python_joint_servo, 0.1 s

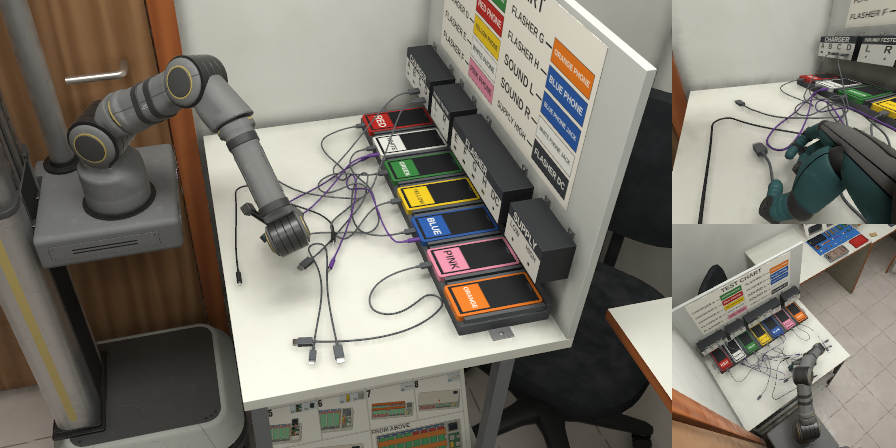R joints 24 50 -30 91 -124 -96 78, 358 -156 832, -43 51 -75, 76 65 1, 17, tips 14 20 90, 14 63 92, 5 37 62. Torso joints 487. Base. Camera 253 -1234 1760, 16 74 -65, 97 -22 -1
arm.servo_j([0.421, 0.878, -0.528, 1.593, -2.160, -1.679, 1.356])
arm.gripper.move(0.017)
arm.move_thumb(0.014, 0.020, 0.090)
arm.move_index(0.014, 0.063, 0.092)
arm.move_middle(0.005, 0.037, 0.062)
torso.move(0.487)
base.move(0.000, 0.000, 0.000)

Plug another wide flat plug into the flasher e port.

arm.servo_j([0.395, 0.787, -0.555, 1.728, -2.122, -1.587, 1.338])
arm.move_thumb(0.014, 0.019, 0.090)
arm.move_index(0.015, 0.059, 0.091)
arm.move_middle(0.005, 0.037, 0.061)
